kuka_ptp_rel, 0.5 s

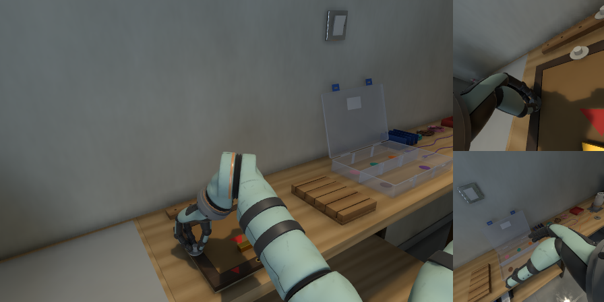R joints 109 81 -37 142 -119 99 -64, 376 -83 382, 23 78 -58, 88 -42 -22, 81, tips 13 -10 103, 18 89 104, 3 90 105. L joints -9 54 42 103 64 -99 72, 342 669 32, 1 1 -100, -51 -86 -1, 5, tips 12 -30 104, 20 -47 105, 5 -48 105. Torso joints 172. Base. Camera -121 669 413, 92 -14 -37, -17 -98 -5

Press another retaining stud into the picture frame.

R: PTP_REL {A1 -0.02, A2 -0.05, A3 -0.07, A4 -0.02, A5 -0.07, A6 -0.01, A7 0.01}
L: PTP_REL {A1 0.04, A2 -0.37, A3 -0.39, A4 -0.23, A5 -0.66, A6 0.68, A7 -0.32}
L: GRIP(0.0)
L: SET_thumb({thumb_x -0.5, thumb_y 4.3, thumb_z 1.5})
L: SET_index({index_x 0.6, index_y -2.1, index_z 0.4})
L: SET_middle({middle_x 0.1, middle_y -2.7, middle_z 1.3})
